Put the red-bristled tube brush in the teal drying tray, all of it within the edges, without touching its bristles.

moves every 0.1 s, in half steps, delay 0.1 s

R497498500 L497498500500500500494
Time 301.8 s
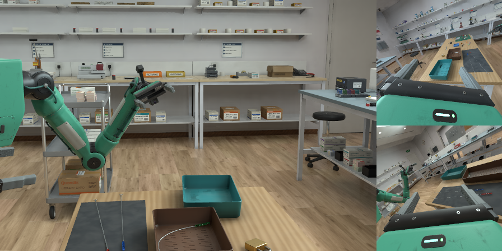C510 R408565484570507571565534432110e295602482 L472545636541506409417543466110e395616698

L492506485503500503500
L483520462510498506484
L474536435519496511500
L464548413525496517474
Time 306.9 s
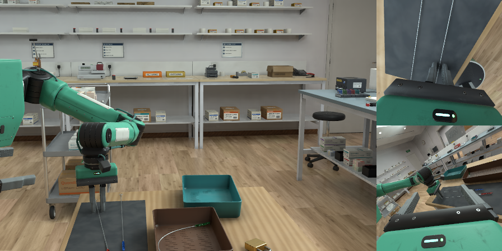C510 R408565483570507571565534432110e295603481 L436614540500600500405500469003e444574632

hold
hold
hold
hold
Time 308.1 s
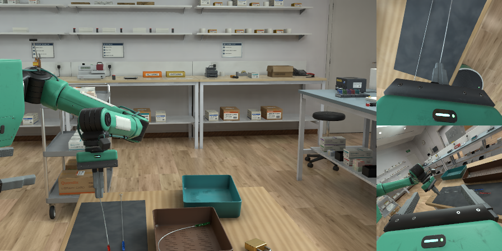C510 R408565483570507571565534432110e295603481 L437603542507597478405500469000e446573643

L526440531467500490500
L542446549468500491500
L553452564472498492500
L559462569477498493500
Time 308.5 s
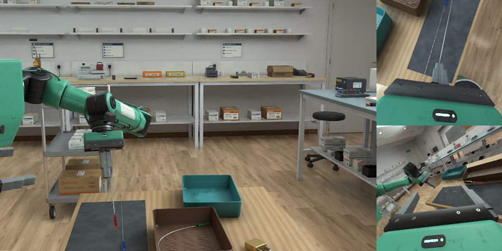C510 R408565483570507571565534432110e295603481 L443590548515588455405500469000e447571661

L563470571482498493500
L565478575488498495500
L565480575491498498500
L566484576494496498500
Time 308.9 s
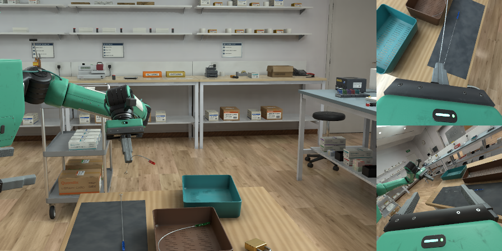C510 R408565483570507571565534432110e295603481 L457584564520580443405500467000e444567685

L565488575
L566490576503498500500
L566492576509496502500
L567496579513496503500
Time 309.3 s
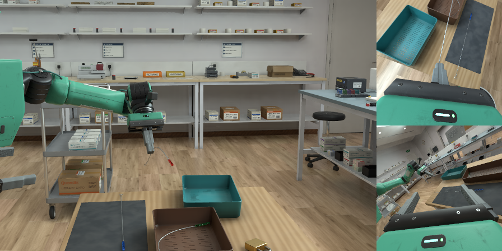C510 R408565484570507571565534432110e295603481 L472581581522579442406501465000e439561701

L567496579516496503500
L565496575522498506500
L560496568526498509500
L543494548529498512500
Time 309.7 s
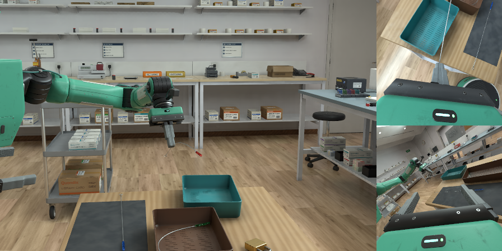C510 R408565484570507571565534432110e295603481 L487580599520586453407502463000e437556706

L523494531529498512500
L511492515526500509500
L503492508522500508500
L500494506515500507500
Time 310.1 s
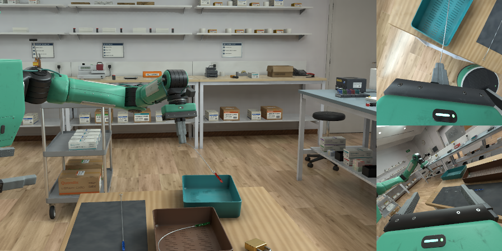C510 R409565484570507571565534432110e295603481 L494580607512595472407501463000e442555699

L502496504512500505500
hold
hold
hold
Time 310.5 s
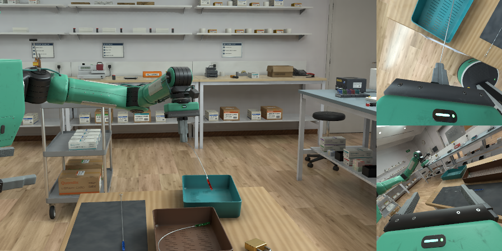C510 R408565483570507571565534432110e295603481 L495579607508598480407500463000e444554694

hold
hold
hold
hold
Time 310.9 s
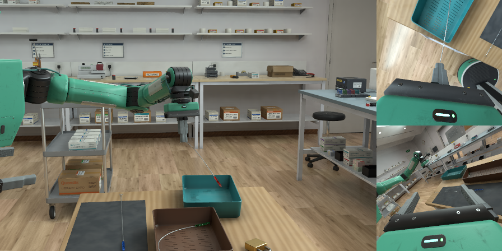C510 R408565483570507571565534432110e295603481 L495579607508598480407500463000e444554694

L496496502
hold
hold
hold
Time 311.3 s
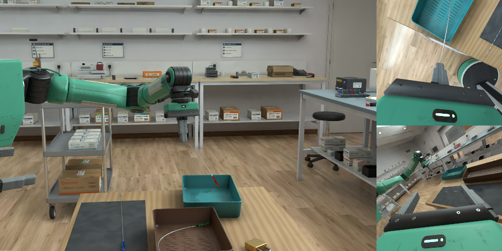C510 R408565483570507571565534432110e295603481 L495579607508598480407500463000e444554694

hold
hold
hold
hold
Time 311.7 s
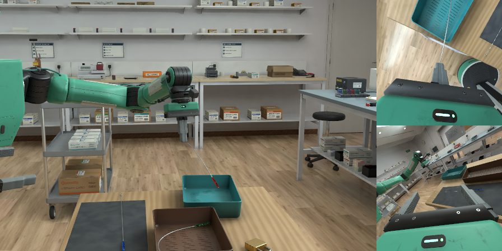C510 R408565483570507571565534432110e295603481 L495579607508598480407500463000e444554694

hold
hold
hold
hold
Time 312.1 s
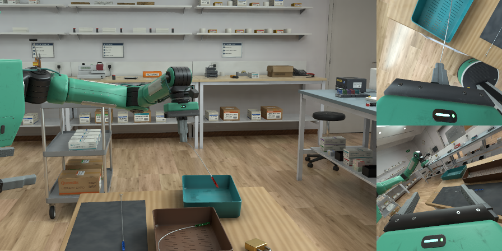C510 R408565484570507571565534432110e295603481 L495579607508598480407500463000e444554694

hold
hold
hold
hold
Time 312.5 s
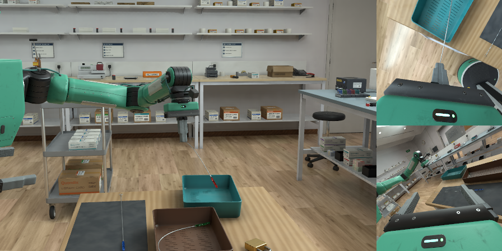C510 R408565484570507571565534432110e295603481 L495579607508598480407500463000e444554694

hold
hold
hold
hold
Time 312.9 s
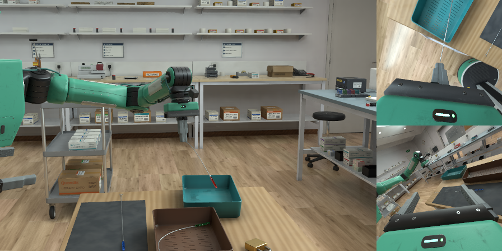C510 R408565483570507571565534432110e295603481 L495579607508598480407500463000e444554694

hold
hold
hold
hold
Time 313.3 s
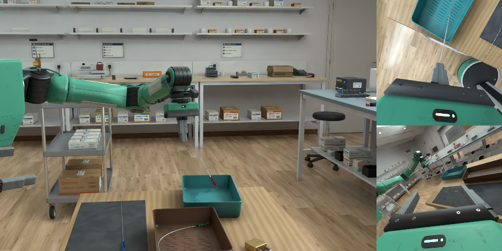C510 R408565484570507571565534432110e295603481 L495579607508598480407500463000e444554694

hold
hold
hold
hold
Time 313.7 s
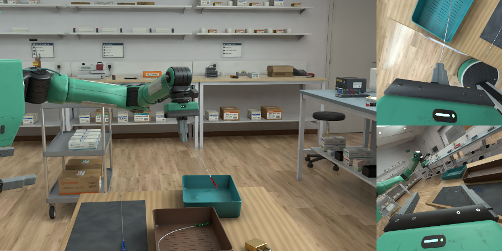C510 R408565483570507571565534432110e295603481 L495579607508598480407500463000e444554694

hold
hold
hold
hold
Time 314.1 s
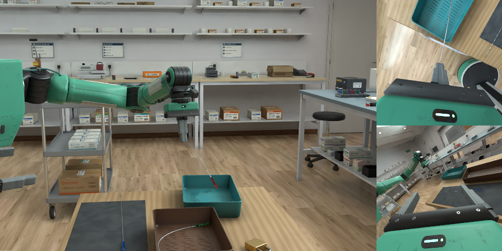C510 R408565483570507571565534432110e295603481 L495579607508598480407500463000e444554694

hold
hold
hold
hold
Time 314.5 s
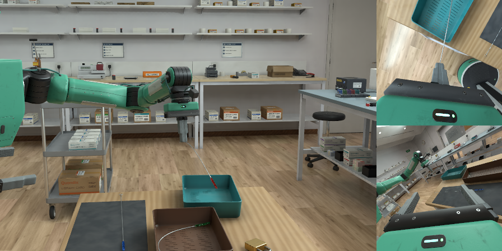C510 R408565483570507571565534432110e295603481 L495579607508598480407500463000e444554694

hold
hold
hold
hold
